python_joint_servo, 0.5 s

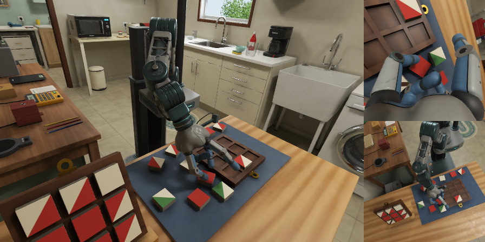R joints 33 4 28 101 -36 30 49, 665 -219 56, 49 27 -83, 48 -88 0, 38, tips 0 -28 157, 94 0 157, 0 29 157, 23 0 99. Torso joints 528. Base. Camera 971 -569 494, -69 52 -51, 58 81 6
arm.servo_j([0.569, 0.074, 0.487, 1.756, -0.628, 0.532, 0.855])
arm.gripper.move(0.038)
arm.move_thumb(0.000, -0.028, 0.157)
arm.move_index(0.094, 0.000, 0.157)
arm.move_middle(0.000, 0.029, 0.157)
arm.move_ring(0.023, 0.000, 0.099)
torso.move(0.528)
base.move(0.000, 0.000, 0.000)

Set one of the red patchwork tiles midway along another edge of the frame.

arm.servo_j([0.587, 0.072, 0.550, 1.717, -0.661, 0.538, 0.799])
arm.move_index(0.093, 0.000, 0.157)
